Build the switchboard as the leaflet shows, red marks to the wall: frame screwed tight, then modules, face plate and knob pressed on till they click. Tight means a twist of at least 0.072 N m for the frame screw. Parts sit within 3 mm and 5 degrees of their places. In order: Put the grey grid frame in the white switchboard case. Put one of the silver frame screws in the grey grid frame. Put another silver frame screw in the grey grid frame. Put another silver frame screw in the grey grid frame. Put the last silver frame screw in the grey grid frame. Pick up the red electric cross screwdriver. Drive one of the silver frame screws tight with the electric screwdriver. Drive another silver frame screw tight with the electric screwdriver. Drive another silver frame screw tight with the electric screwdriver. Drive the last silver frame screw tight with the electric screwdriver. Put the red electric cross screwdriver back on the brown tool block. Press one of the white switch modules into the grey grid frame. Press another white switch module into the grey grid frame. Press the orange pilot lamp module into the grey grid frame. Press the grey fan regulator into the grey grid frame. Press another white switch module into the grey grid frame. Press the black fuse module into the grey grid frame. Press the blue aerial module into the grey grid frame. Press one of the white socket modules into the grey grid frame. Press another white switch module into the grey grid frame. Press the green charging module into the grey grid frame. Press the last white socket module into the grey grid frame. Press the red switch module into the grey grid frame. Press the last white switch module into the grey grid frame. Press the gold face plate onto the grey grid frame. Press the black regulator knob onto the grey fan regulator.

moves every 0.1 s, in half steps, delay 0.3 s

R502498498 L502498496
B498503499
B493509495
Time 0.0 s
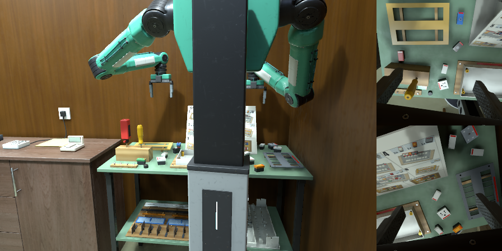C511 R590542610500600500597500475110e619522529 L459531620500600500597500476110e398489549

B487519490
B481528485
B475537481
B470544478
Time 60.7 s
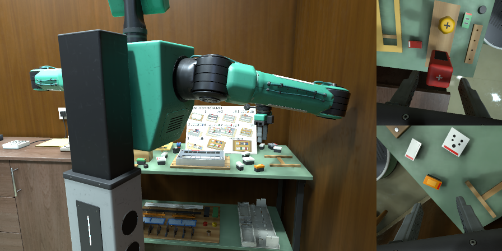C511 R585578541500600500559500581052e611523451 L411558589500600500482500402062e326504551

L499526496
hold
L500498498
hold
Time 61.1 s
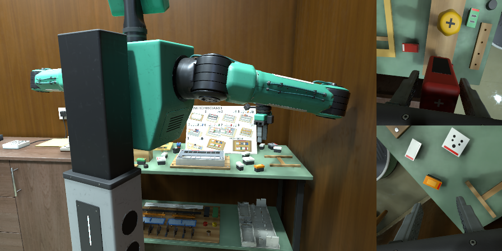C511 R585578541500600500559500581052e611523451 L411572589500600500482500402062e326505551

L500498498500500500463
hold
hold
hold
L501494496
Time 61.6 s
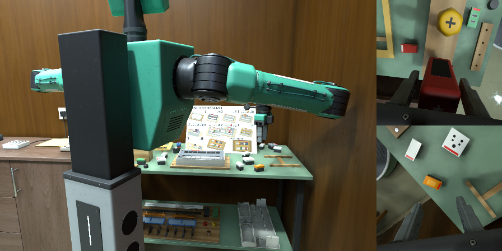C511 R585578541500600500559500581052e611523451 L411573589500600500482501402042e326505551

L501476496
L501450496
L501416498
L501390498
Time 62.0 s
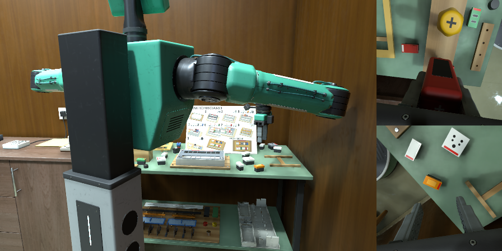C511 R585578541500600500559500581052e611523451 L411571589500600500482500402042e326505551

L502374500
L505370497
L522380478
L545400454e531470534
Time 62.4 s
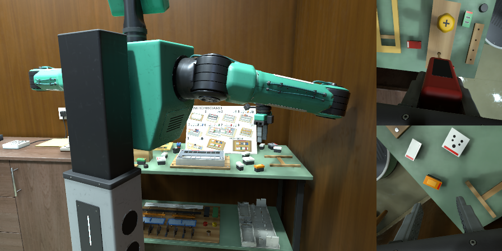C511 R585578541500600500559500581052e611523451 L411551589500600500481501402042e326502551

L570436432
L587470418
L597490415498500500500
L602494420
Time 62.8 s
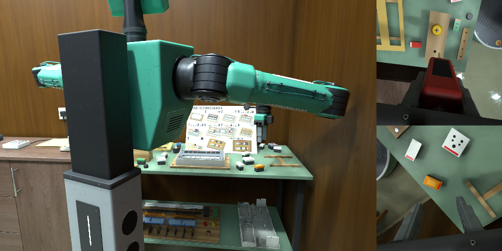C511 R585578541500600500559500581052e611523451 L419532581500600501482501402042e331497557

L611496431e606468576
L617498439
L621498455
L627498470
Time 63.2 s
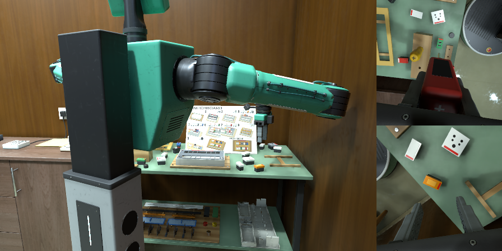C511 R585578541500600500559500581052e611523451 L440531565499600500482500402042e349492571

L630498486e639478547
L629504496
L615530502
L593562501
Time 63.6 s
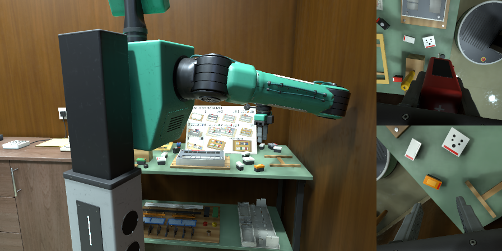C511 R585578541500600500559500581052e611523451 L465531558499600500482500402042e377487583

L554588502
L521596501
L502582500e507542504
L498556499e502524501
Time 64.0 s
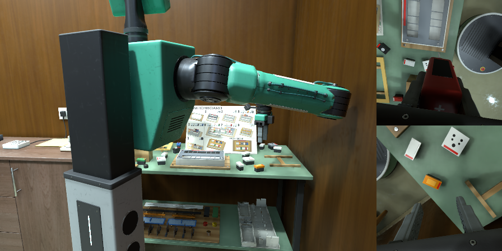C511 R585578541499600500559500581052e611523451 L485542558499600500482500402042e396491587

L498526499
hold
hold
hold
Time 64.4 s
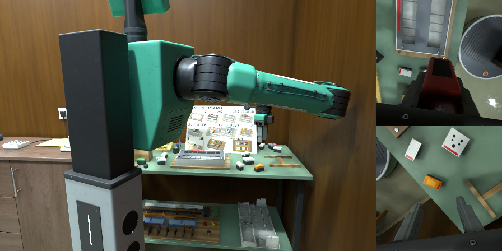C511 R585578541500600500559500581052e611524451 L485556558500600500482500402042e397497588

hold
hold
hold
L496498499
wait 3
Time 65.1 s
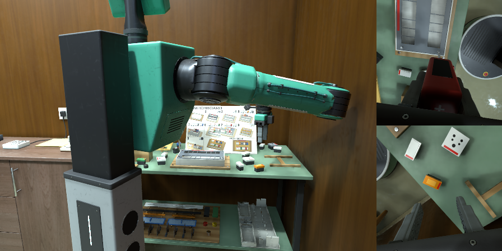C511 R585578541499600500559500581052e611524451 L485556559500600500482500402042e397497588

L496508501
L494518501
L494520501
L496514499
L498510499
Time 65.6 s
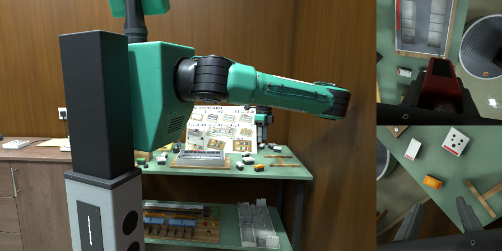C511 R585578541499600500559500581052e611524451 L485557559500600500482500402042e396499588

L498506499
L498502499
hold
hold
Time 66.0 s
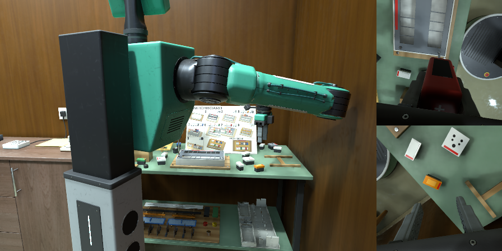C511 R585578541500600500559500581052e611524451 L484561559500600500482500402042e396500588

L498498499
L498502499
L498508499
L498510499
L498512499
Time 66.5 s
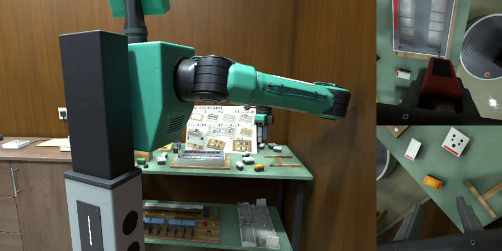C511 R585578541500600500559500581052e611523451 L484561559500600499482499402042e396501588

hold
hold
hold
L498512499
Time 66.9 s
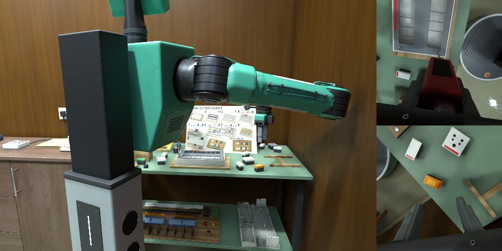C511 R585578541500600500559500581052e611524451 L484562559500600500482500402042e396501588

hold
L498512499
hold
hold
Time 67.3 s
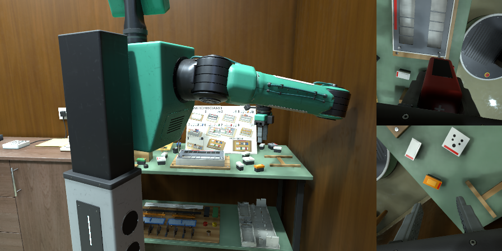C511 R585578541500600500559500581052e611524451 L484562559500600500482500402042e396501588

L498512499
hold
L498512499
hold
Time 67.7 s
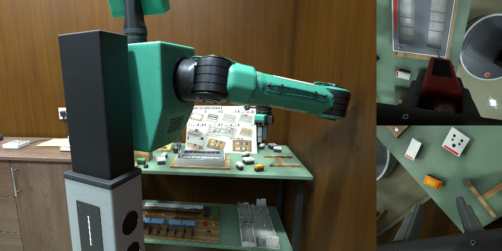C511 R585578541500600500559500581052e611524451 L484562559500600500482500402042e396501588

L498512499
hold
L498512499
hold
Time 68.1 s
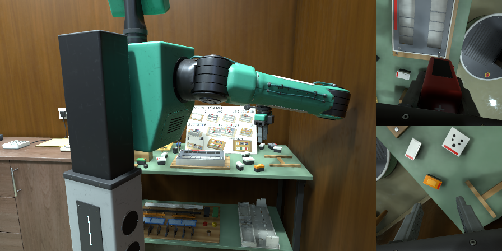C511 R585578541500600500559500581052e611524451 L484562559500600500482500402042e396501588

L498512499
hold
L498512499
hold
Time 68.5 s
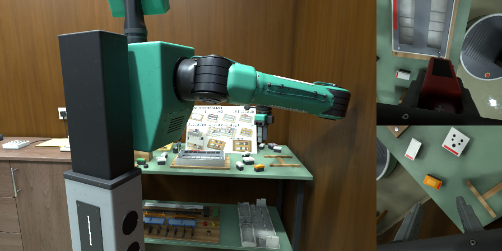C511 R585578541500600500559500581052e611524451 L484562559500600500482500402042e396501588

L498512499
hold
L498512499
hold
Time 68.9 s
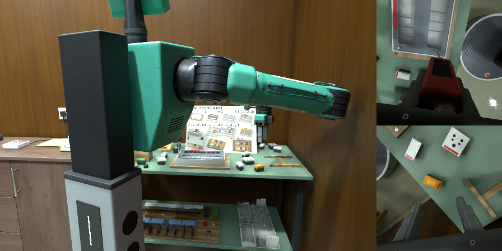C511 R585578541500600500559500581052e611524451 L484563559500600500482500402042e396501588

L498514500
hold
L498512500
hold
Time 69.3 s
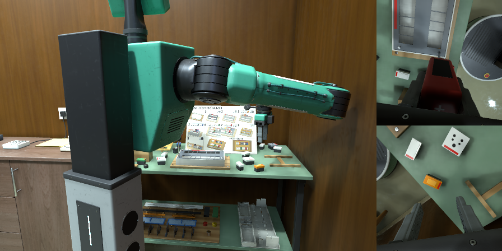C511 R585578541500600500559500581052e611524451 L484563559500600500484500401042e396501588

hold
hold
hold
L498514499
hold
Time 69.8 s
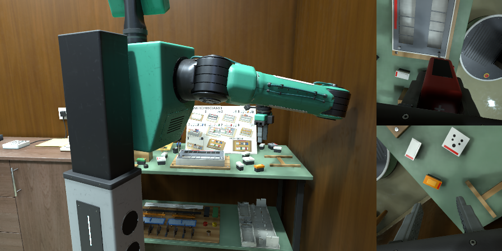C511 R585578541500600500559500581052e611524451 L484563559500600500483500401042e396502588

hold
L498490499
L507470496
L543456492
L585446486e587472502
L616456479e612476496
L624488479e625494489
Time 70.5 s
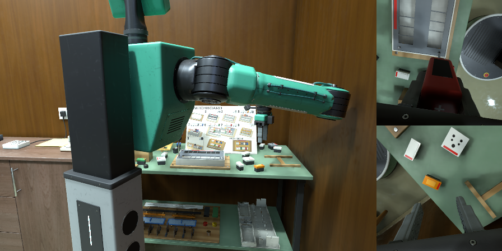C511 R585578542500600500559501581052e611524451 L487561559498600499483499402042e400501588

L627502482502500500500e633502479
L628498484
L619498482
L607496483
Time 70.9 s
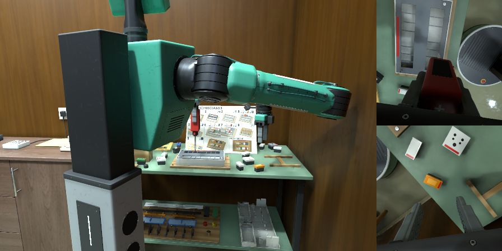C511 R585578541499600500559500581052e611523451 L513556555499600500481500402042e425497586

L581496487
L553498492
L526498496
hold
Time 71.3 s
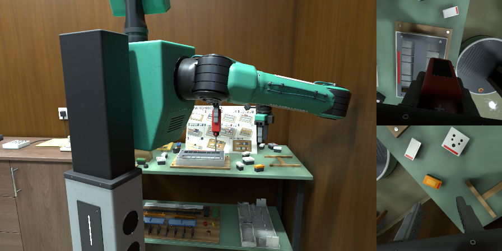C511 R585578541499600500559500581052e611523451 L535556552500600500481500402042e446498579

hold
hold
L498508499e502504500
Re497504507 L498518499e504506499
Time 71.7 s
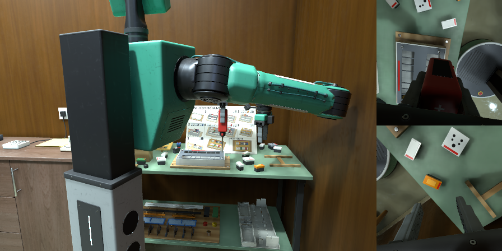C511 R585578541500600500559500581052e611523451 L539556551500600500482500402042e449499578

L498520499
L496514499
L498504500
L496506499
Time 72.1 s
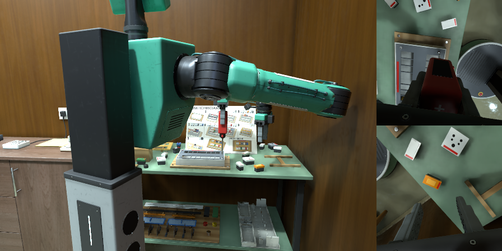C511 R585579541499600500559501581052e611524451 L539560551500600500482500402042e449500577

hold
L498498499
hold
hold
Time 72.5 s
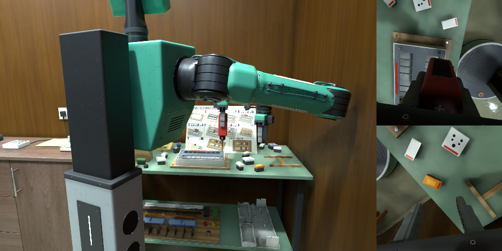C511 R585578541499600500559500581052e611523451 L539561551500600500482500402042e449501578

L498498499
L498502499
L496508499
L496512499
L496514499
L498514500
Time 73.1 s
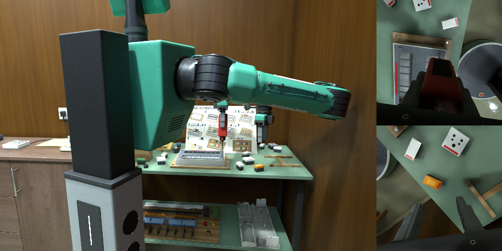C511 R585578541499600500559500581052e611523451 L539561551500600500482500402042e449501577

L498514500
hold
hold
hold
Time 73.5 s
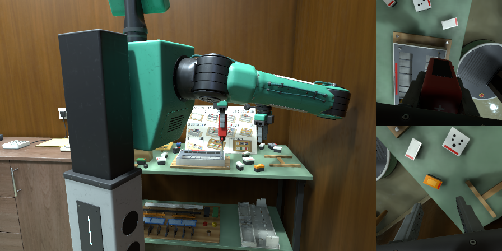C511 R585578541500600500559500581052e611523451 L539562551500600500482500402042e450501577

L496514499
hold
hold
hold
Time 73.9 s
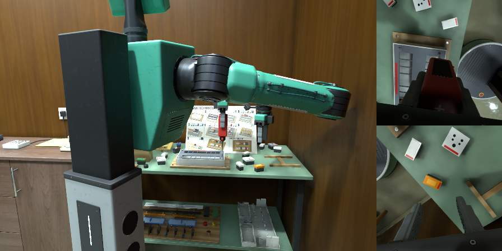C511 R585578541499600500559500581052e611523451 L539562551500600500482500402042e450501577

L498514499
hold
hold
L496514501
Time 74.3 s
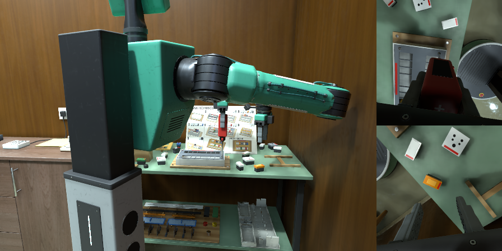C511 R585578541499600500559500581052e611523451 L539562551500600500482500402042e450502577

hold
L496514499
hold
L498514499
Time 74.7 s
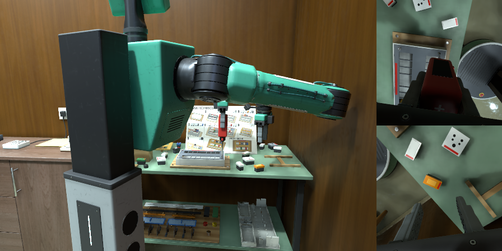C511 R585578541500600500559500581052e611523451 L539562551500600500482500402042e450502577

hold
hold
L496514499
hold
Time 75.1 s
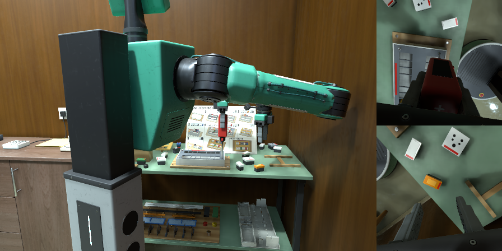C511 R585578541500600500559500581052e611523451 L539562551500600500482500402042e450502577

L496514499
hold
hold
L498514500
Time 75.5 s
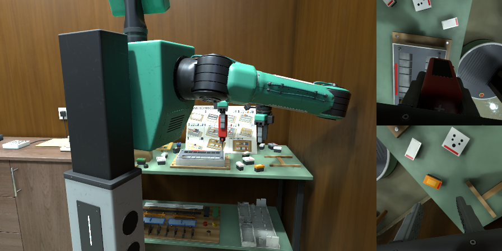C511 R585578541500600500559500581052e611523451 L539562551500600500482500402042e450502577

L498516500498506500500
hold
hold
L496514499
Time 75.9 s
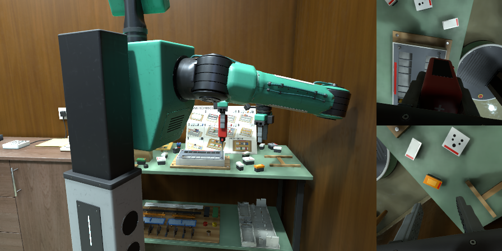C511 R585578541500600500559500581052e611523451 L539562551500600501484501401042e450502577

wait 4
L496498499
L497482503
L500464525
L504450551
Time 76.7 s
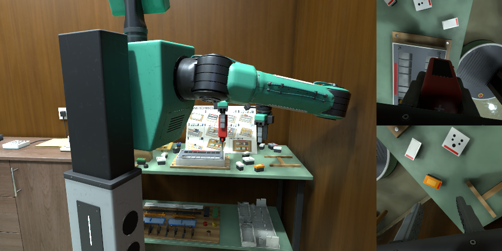C511 R585578541500600500559500581052e611523451 L539562551500600500483500401042e450502577

R495494497500500498500 L509446582
L509460599
L510494594e507500496
L511500582e507500494
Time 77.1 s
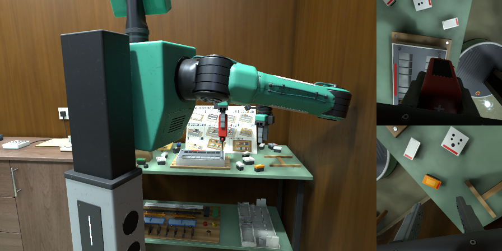C511 R586578541499600500559500581052e611523451 L540558558499600498482498402042e448500578

Re499500504 L508498560e511500495
L503496538e511506495
L498492517e503498497
hold
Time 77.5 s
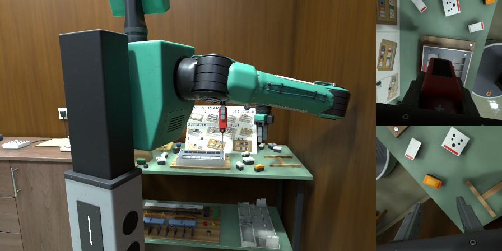C511 R585578541500600499559500581052e611524451 L543556576500600500481500402042e449500577

L496496501
hold
L498498499
L498506499
